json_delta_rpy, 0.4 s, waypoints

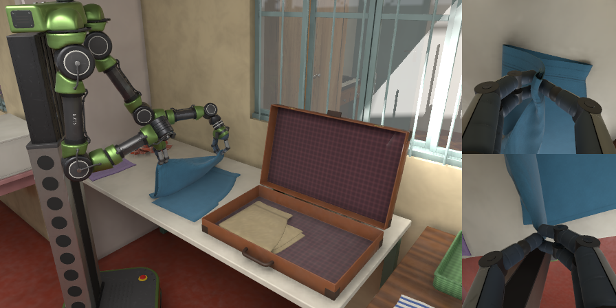R 321 0 1005, 4 29 -95, 48 -85 -24, 0, tips 0 -4 141, 12 8 144, -12 5 143. L 622 304 891, -2 5 -100, 76 -64 -4, 0, tips 0 6 141, 12 -10 144, -12 -10 144. Base. Camera 423 -1604 1699, 12 91 -39, 99 -14 -2

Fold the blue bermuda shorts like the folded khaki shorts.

{"right": {"position": {"x": 25.5, "y": -33.9, "z": -20.0}, "rotation": {"roll": -0.4, "pitch": -0.2, "yaw": -0.1}, "thumb": {"thumb_x": 0.0, "thumb_y": 21.3, "thumb_z": -13.1}, "index": {"index_x": 0.0, "index_y": -19.3, "index_z": -9.4}, "middle": {"middle_x": 0.0, "middle_y": -16.7, "middle_z": -8.9}}, "left": {"position": {"x": 7.1, "y": -7.1, "z": -10.0}, "rotation": {"roll": 4.5, "pitch": 1.4, "yaw": -0.3}, "thumb": {"thumb_x": 0.0, "thumb_y": -19.9, "thumb_z": -11.5}, "index": {"index_x": 0.0, "index_y": 17.7, "index_z": -8.3}, "middle": {"middle_x": 0.0, "middle_y": 18.6, "middle_z": -9.0}}, "base": {"forward": 0.1, "left": -0.1, "turn_left": 0.0}}
